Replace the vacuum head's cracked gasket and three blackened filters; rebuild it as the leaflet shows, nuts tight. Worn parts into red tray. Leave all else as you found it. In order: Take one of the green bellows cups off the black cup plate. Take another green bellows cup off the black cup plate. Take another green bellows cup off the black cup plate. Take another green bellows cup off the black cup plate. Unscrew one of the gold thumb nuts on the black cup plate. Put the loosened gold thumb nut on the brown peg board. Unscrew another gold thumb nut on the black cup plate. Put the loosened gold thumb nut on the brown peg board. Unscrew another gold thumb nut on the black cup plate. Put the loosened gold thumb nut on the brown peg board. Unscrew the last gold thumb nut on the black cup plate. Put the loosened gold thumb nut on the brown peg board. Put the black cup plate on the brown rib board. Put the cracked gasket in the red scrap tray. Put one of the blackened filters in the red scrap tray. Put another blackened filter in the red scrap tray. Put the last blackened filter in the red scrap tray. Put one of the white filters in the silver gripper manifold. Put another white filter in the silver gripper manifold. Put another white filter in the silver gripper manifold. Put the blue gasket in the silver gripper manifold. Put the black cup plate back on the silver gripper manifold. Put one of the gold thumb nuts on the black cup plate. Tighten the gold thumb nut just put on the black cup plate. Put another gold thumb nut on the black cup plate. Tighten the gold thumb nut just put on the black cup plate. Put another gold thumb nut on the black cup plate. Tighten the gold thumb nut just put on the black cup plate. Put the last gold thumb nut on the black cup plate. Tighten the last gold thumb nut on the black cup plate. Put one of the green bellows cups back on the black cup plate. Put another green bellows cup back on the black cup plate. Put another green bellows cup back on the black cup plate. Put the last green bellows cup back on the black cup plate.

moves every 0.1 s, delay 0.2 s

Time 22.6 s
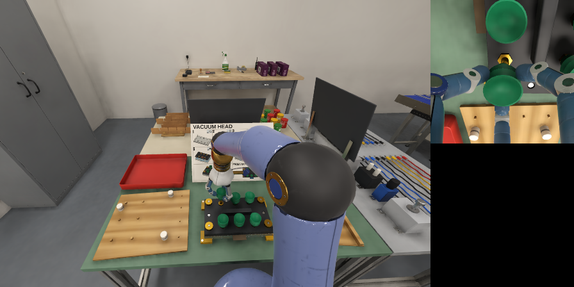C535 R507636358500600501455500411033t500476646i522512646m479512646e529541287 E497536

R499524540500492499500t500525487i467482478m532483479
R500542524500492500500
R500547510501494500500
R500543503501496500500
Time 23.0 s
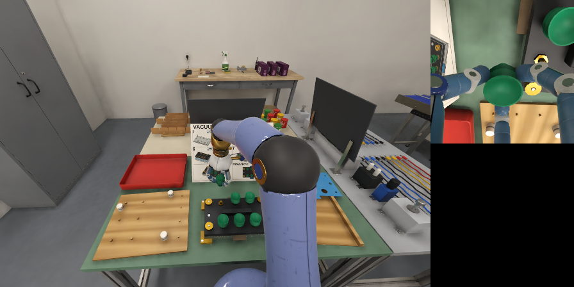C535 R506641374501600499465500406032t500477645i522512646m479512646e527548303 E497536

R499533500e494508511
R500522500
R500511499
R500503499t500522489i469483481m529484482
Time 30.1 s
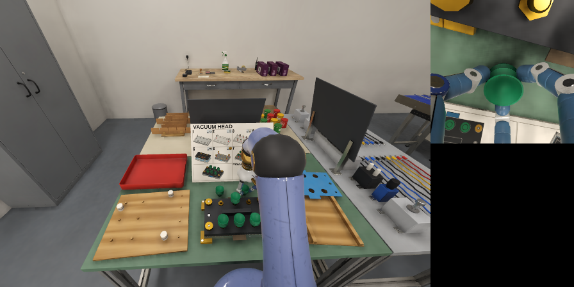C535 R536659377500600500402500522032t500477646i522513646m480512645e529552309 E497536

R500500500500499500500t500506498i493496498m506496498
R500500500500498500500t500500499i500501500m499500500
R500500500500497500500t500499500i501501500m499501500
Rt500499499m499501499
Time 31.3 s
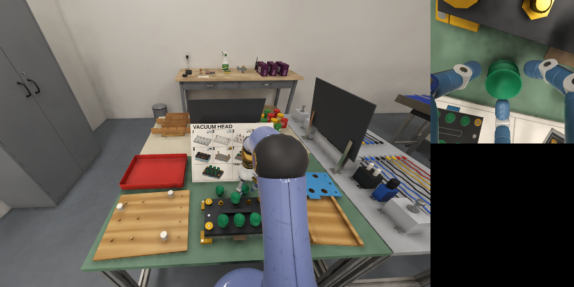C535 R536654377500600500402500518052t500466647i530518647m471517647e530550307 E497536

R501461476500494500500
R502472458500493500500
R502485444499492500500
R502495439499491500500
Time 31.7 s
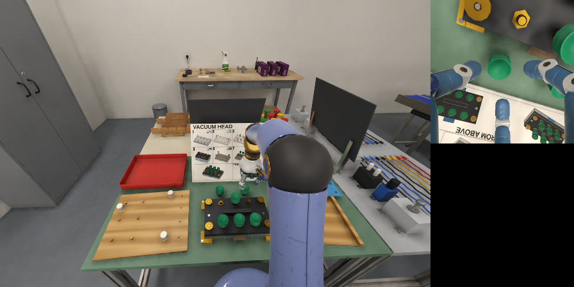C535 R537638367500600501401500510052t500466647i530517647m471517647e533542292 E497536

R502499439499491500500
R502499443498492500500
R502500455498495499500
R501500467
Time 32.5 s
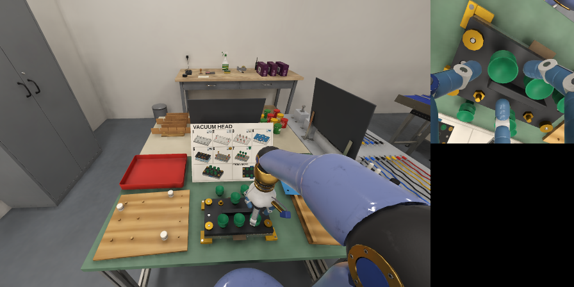C535 R538636333501600500400501496052t500466647i530517647m471517647e539536260 E497536

R500502499
R500511499
R500520500
R500522500
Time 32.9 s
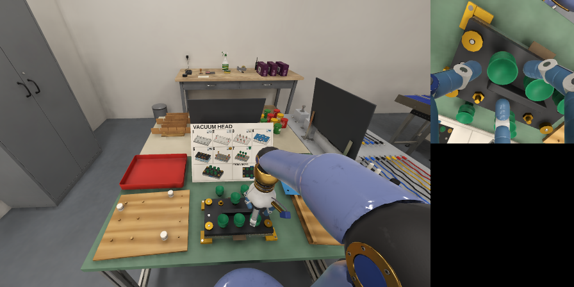C535 R538639333501600500400501496052t500466647i530517647m471517647e538536262 E497536

R500519499
R500510500
hold
R500500500
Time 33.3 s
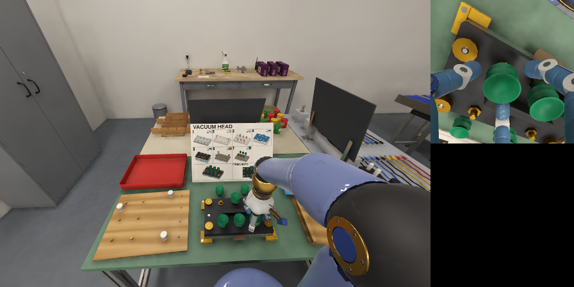C535 R538646333501600499400501496052t500466647i530517647m471517647e537536266 E497536

hold
Rt500503500i497498500m502498500
Rt500505500i495497500m504497500
Rt500505500
Rt500505500i495497500m504498500
Rt500505500i495497500m504498500
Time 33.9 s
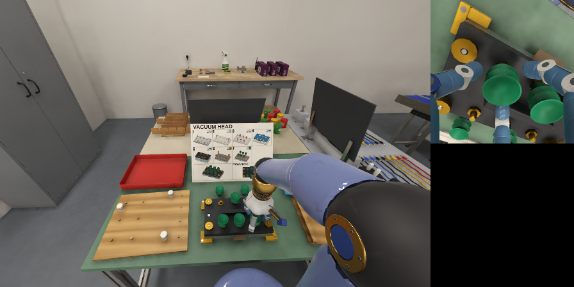C535 R538646333501600500400501496046t500469647i527516647m473515647e537536266 E497536

Rt500505500i495497500m504498500
Rt500501500i495497500m504498500
Ri500500499m504497500
Rt500511496i487492494m512493495
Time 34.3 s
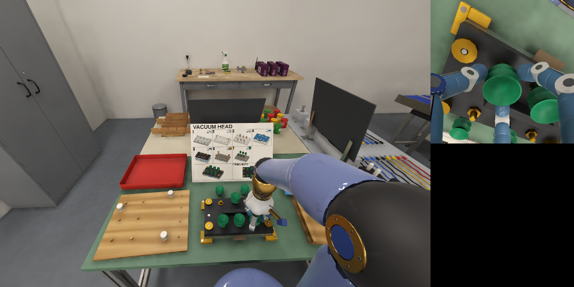C535 R538646333501600500400501496036t500473647i522513647m477513647e537536266 E497536

Rt500522490i475485485m524486486
Rt500523489i473484484m526485484
R500496500t500520491i475486486m523487487
R500491500
R500484500t500521491i474485485m524486486
R501481500t500520491i476485486m523486487
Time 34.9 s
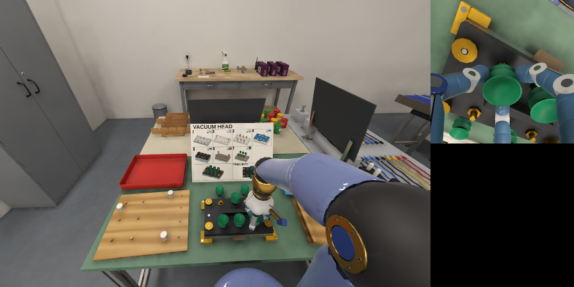C535 R538645333501600500400501496033t500475646i521512646m479512646e538536265 E497536

R508477500
R518476500t500521490i475484485m524485485
R534483501
R549494502t500524489i472483482m527484483
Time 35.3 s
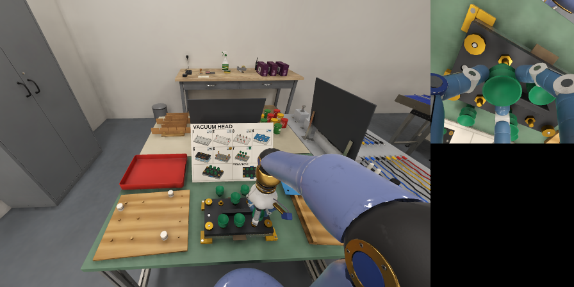C535 R541635333501600500400501496032t500475646i521512646m479512646e539536260 E497536

R555502502500500500500t500526487i469481479m530482480
R552509502t500527485i468480477m531481478
R537526501t500527486
R521542501
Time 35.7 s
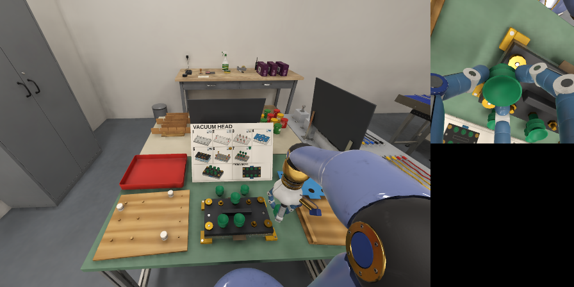C535 R563635334499600500400499496032t500476646i521512646m479512646e540536264 E497536

R509546501
R503542500
R500532500
R499521500
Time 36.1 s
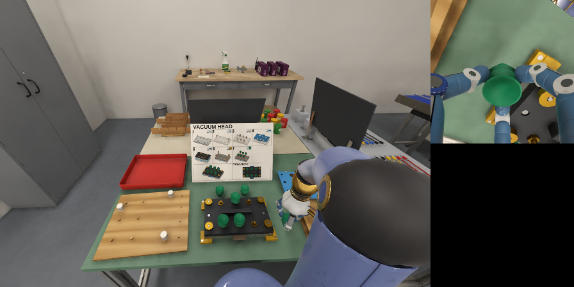C535 R569653334500600499400500496032t500476646i521512646m479512646e540538278 E497536

R500511500
Rt500525488i470482481m528482482
Rt500519491i477485486m522486487
Ri477485487
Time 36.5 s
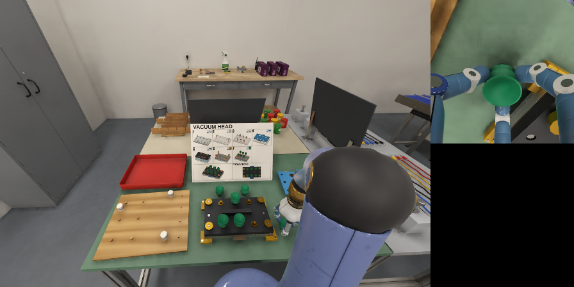C535 R569659334500600500400500496032t500476646i521512646m479512646e541539283 E497536

Rt500515494i482488491m517489491
R500500500500501500500t500505499i493496498m506496498
R500500500500502500500t500499500i500501500m500501500
R500500500500503500500i501501500m499501500
Rt500499500i501501500m499501500
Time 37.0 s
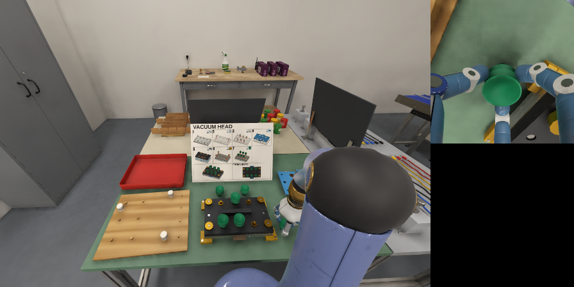C535 R569659334500600500400500498035t500474647i522513647m478513646e541539282 E497536

R500500500500501500500t500498500i501501500m499501500
Rt500495500i505503500m495502500
R500499500t500492500i507504500m493503500
R500497500t500495500i506503500m494503500
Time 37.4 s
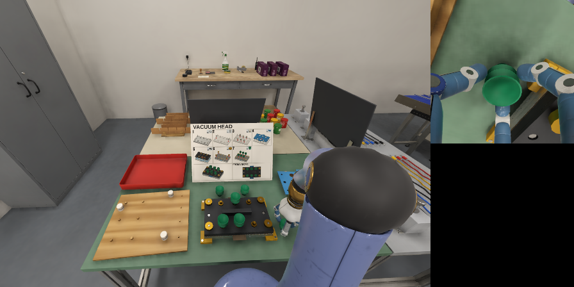C535 R569659334500600500400500500040t500471647i524514647m476514647e541539282 E497536

R500489500m497502500
R499479499500501500500
R498464499500504500500
R494454500500509500500
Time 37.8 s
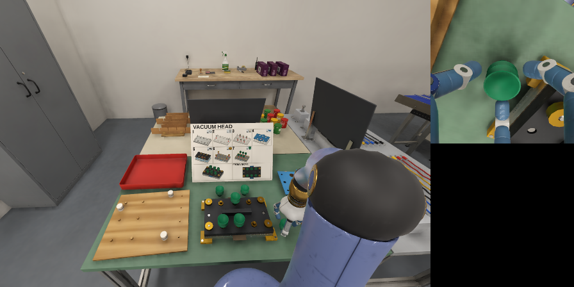C535 R569654333500600500400500500052t500466647i529517647m471517647e540538278 E497536

R475460499500519500500
R454473498499528501500
R441486498499532501500
R435495498500533501500
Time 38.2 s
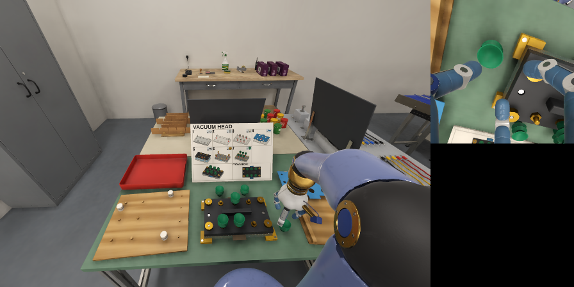C535 R558638333501600500404501526052t500466647i530517647m471517647e540536264 E497536

R433499497500532501500
R434500497499532502500
R435500498500530502500
R440500498500526502500
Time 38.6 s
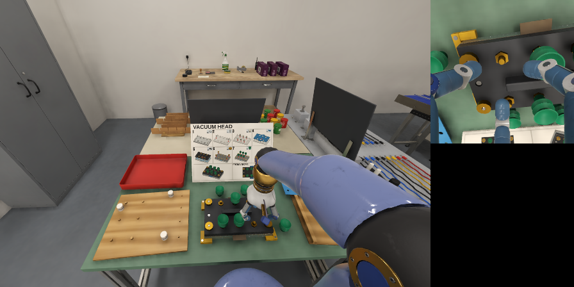C535 R530637332501600500427501569052t500466647i530517647m471517647e538536260 E497536

R451500497500516502500
R464500498500506501500
R481500499
hold
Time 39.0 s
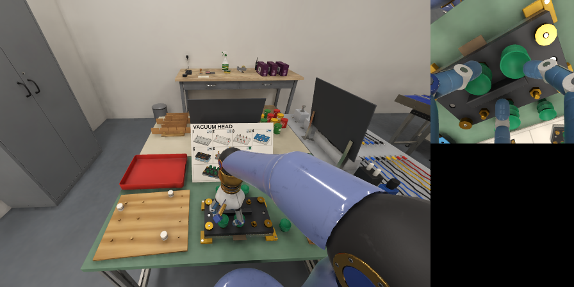C535 R509636331501600500447501585052t500466647i530517647m471517647e535536264 E497536

hold
R500500500500500501500
R499502500
R500511500
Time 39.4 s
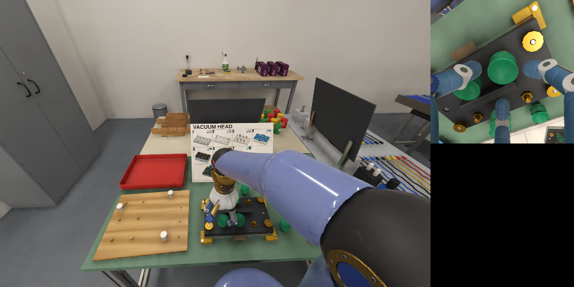C535 R508636331500600500447500585052t500466647i530517647m471517647e535536264 E497536

R500520501
R500523501
R500519500
R500511499
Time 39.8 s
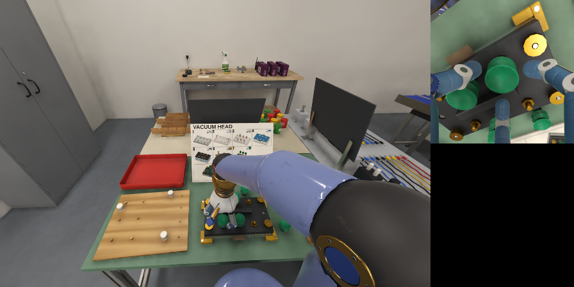C535 R508644331500600500447500585052t500466647i530517647m471517647e534537268 E497536

R500503500
hold
hold
Rt500503500i497498500m502498500
Rt500505500i495497500m504497500
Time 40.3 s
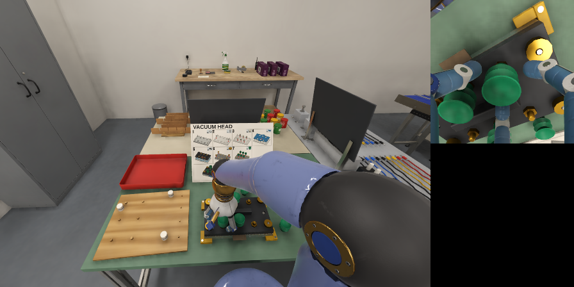C535 R508646331500600500447500585052t500466647i530517647m471517647e533537270 E497536

Rt500505500
Rt500505500i495497500m504498500
Rt500505500i495497500m504498500
Rt500505500i495497500m504498500
Rt500500499i495497500m504498500
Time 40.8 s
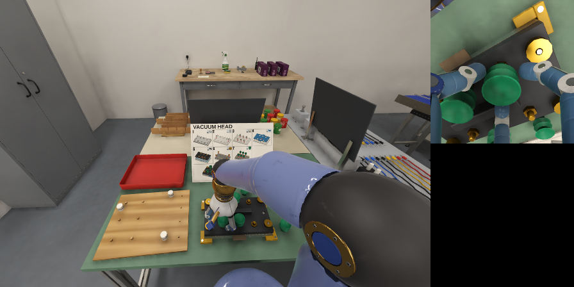C535 R508646331500600500447500585040t500472647i524514647m475514647e533537270 E497536

Rt500499500i499500500m504497500
Rt500511496i487492494m512493495
Rt500523490i475485485m524486486
Rt500526488i470483481m529484482
R500496500t500521491i475485486m523487487
R500491500i476485486
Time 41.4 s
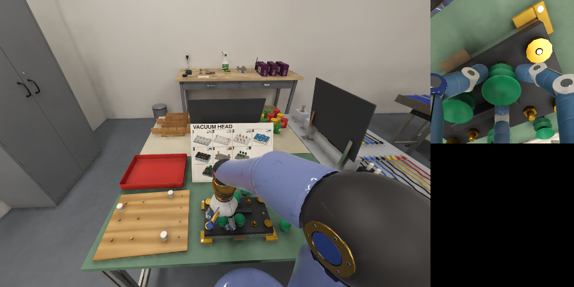C535 R508646331500600500447500585033t500475646i521512647m479512646e533537270 E497536

R500484500t500521490i475484484m524486485
R501480500t500520491i476485486m523487487
R507473502500497500500
R517469506500493500500t500521490i474484484m524486486
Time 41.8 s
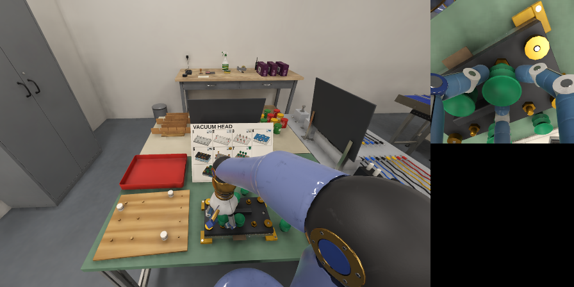C535 R508642332500600500447500585032t500475646i521512646m479512646e534536266 E497536

R535478513499488500500
R551492520499484499500t500524488i471482481m527484483
R558499524500482499500t500526487i469480478m530482480
R560500524500481499500t500527486i468480477m531481479
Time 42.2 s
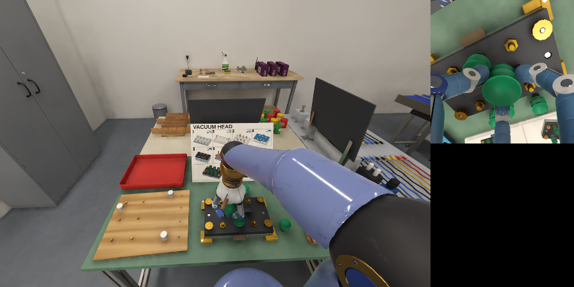C535 R518631336499600500436500577032t500475646i521512646m479512646e537536264 E497536

R560500523500481499500
R560501523500481499500
R560502523500481499500
R558506522501481499500
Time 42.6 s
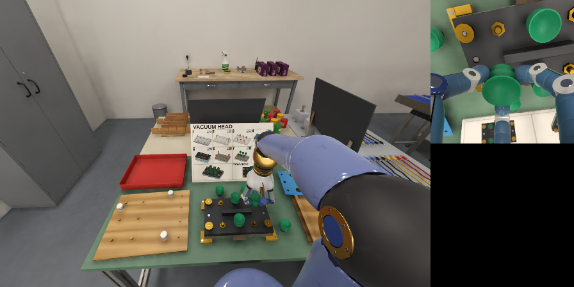C535 R544631346499600499417500556032t500476646i521512646m479512646e538537273 E497536

R545524517501481499500
R529543512501482498500e503510535
R514551507501488498500e501511532
R504550502501494499500e501511527
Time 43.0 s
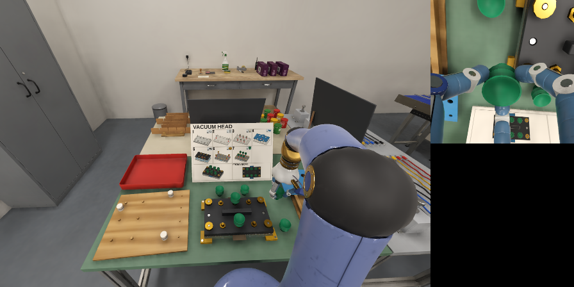C535 R565638354499600499405499530032t500476646i521512646m479512646e540541288 E497536

R501540499
R500527499
R499513499
Rt500525488i471480480m528483482
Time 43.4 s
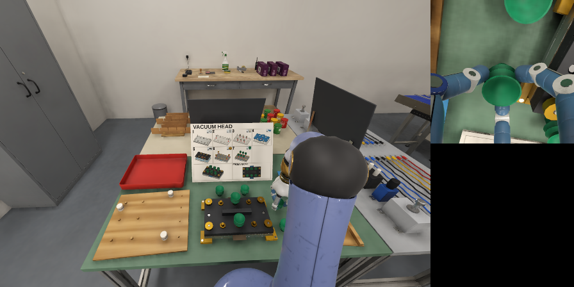C535 R568657355500600500402500522032t500476646i521512646m479512646e541544297 E497536

Rt500520491i477484486m522487487
R500500500
Rt500515494i482487490m517489491
R500500500500501500500t500505498i493495497m506496497
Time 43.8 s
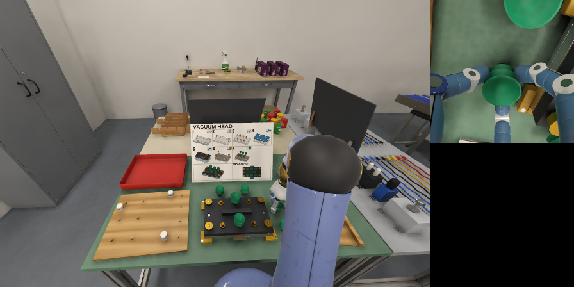C535 R568659355500600500402500522032t500475646i521512646m479512646e541544297 E497536

R500500500500502500500t500499500i500501500m499500500
R500500500500503500500t500499500i501501500m499501500
R500500500500503500500t500499500i501501500m499501500
Rt500498500i501501500m499501500
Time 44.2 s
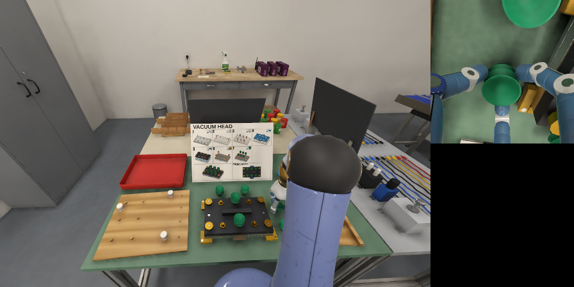C535 R568659355500600500403500525036t500473647i522513647m477513646e541544297 E497536

R500499500t500495500i505503500m495503500
Rt500494500i506503500
R500497500t500496500i504502500
R500489500t500499500
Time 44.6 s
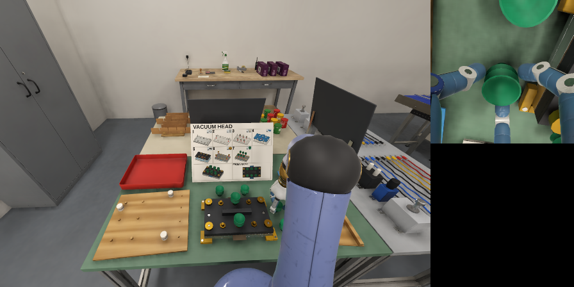C535 R568659355500600500403500526045t500469647i526515647m474515646e541544297 E497536

R500481500500502500500
R500480500500515500500
R500482500499529500500
R500486500499541500500
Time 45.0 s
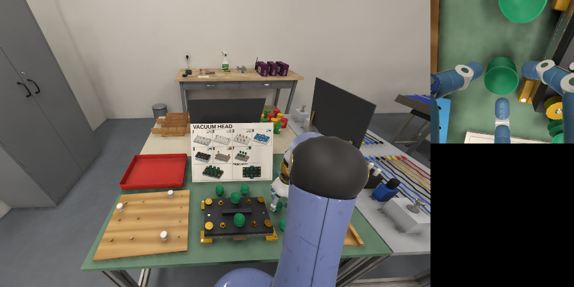C535 R568652355500600501406500535048t500468647i528516647m472516646e540543293 E497536

R499490500500548500500
R498492501500551501500
R497493501500551501500
R495494501500551500500
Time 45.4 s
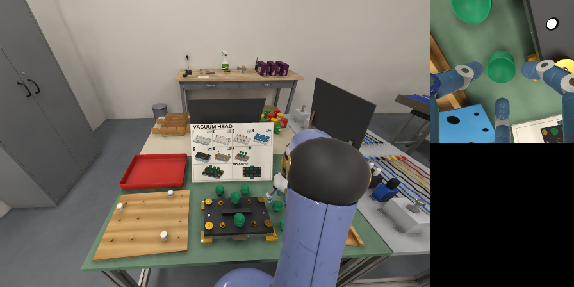C535 R567647355500600500450500586048t500468647i528516647m472516646e538542292 E497536

R494494501500551500500
R494495501500552500500
R493496501500552501500e489500501
R492497501500552501500
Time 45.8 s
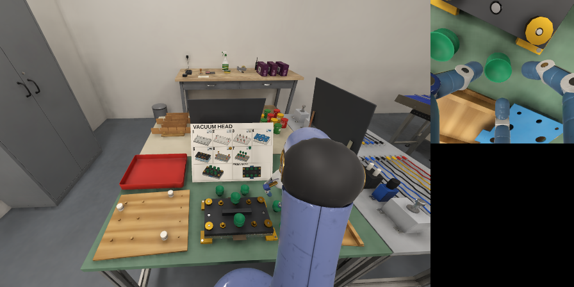C535 R565645355500600500524500597048t500468647i528516647m472516646e535542291 E497536

R492497502500551500500
R493498502500551500500
R492498501500552500500
R492498501500551500500
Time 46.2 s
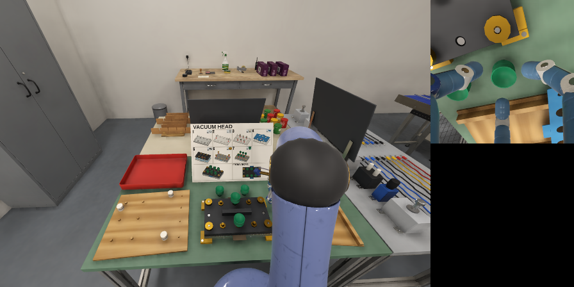C535 R562644356500600500585500552048t500468647i528516647m472516646e530542291 E497536

R492499501500551501500
R492500502500552501500
R492499502500552500500e485504502
R491499501500552500500e483504502
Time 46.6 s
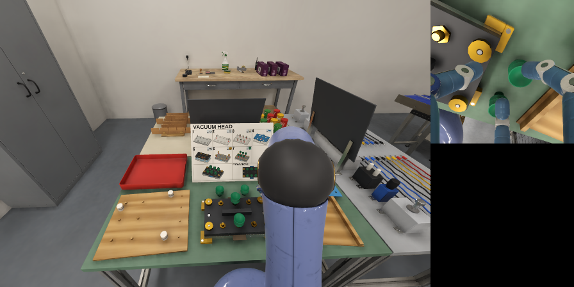C535 R558643357499600500597501478048t500468647i528516647m472516646e526543292 E497536

R491499501500551500500
R492499502500551500500
R492499502500552500500
R492499501500551500500
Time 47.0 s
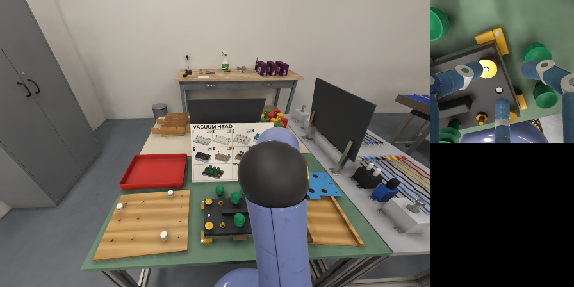C535 R554643357500600500553500415048t500468647i528516647m472516646e519544293 E497536

R492500501499551500500
R491500502499551501500e473513508
R492500502500548500500e466519511
R495499501500530500500e473516508
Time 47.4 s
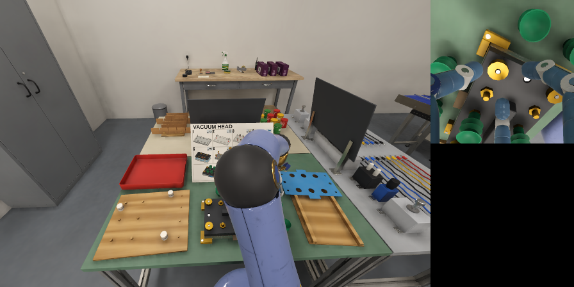C535 R551642358500600500479500402048t500468647i528516647m472516646e509548295 E497536

R498500500500510500500
R501500500
hold
R500502500t500503500i497498500m502499500
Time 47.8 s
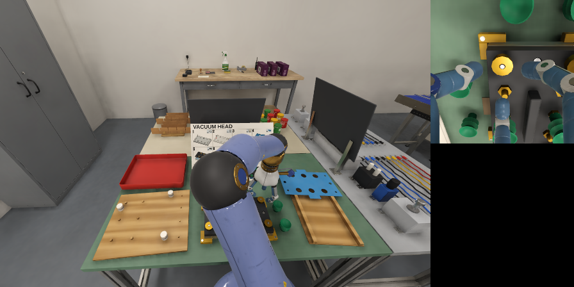C535 R549642358500600500453501412048t500468647i528516647m472516646e502553297 E497536

R501511500t500505500i495497500m504498500e494507507
R501520500500499500500t500505500e489513513
R500522501t500501500i499499500m500499500e492512513
R500519500t500509497i489493495m510494496
